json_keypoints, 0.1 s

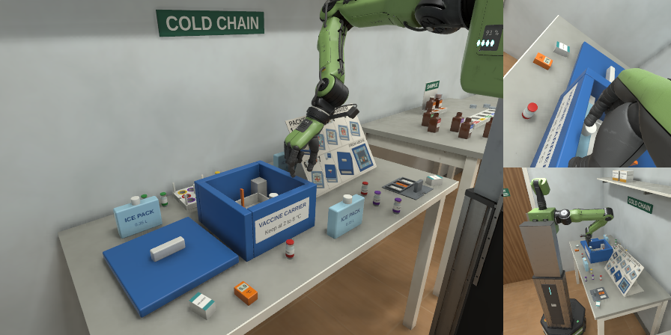R 328 -306 210, -2 -6 -100, 97 23 -3, 26, tips 15 18 124, 15 75 125, 7 44 75, -10 40 66. Base. Camera 678 399 548, -26 -88 -39, -95 30 -4
{"arm": {"points": [330.2, -298.5, 329.6, 305.7, -311.0, 210.6, 350.4, -300.5, 209.2], "thumb": [14.6, 18.3, 124.0], "index": [15.1, 74.9, 125.3], "middle": [6.5, 43.5, 74.7], "ring": [-10.1, 40.2, 65.8]}, "base": [0.0, 0.0, 0.000]}

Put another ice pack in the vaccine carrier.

{"arm": {"points": [274.2, -285.8, 302.3, 244.0, -299.1, 184.6, 288.6, -287.9, 180.9], "thumb": [14.7, 18.1, 124.0], "index": [15.0, 75.0, 125.3], "middle": [6.5, 43.5, 74.8], "ring": [-10.1, 40.2, 66.2]}, "base": [-0.1, 0.0, 0.001]}
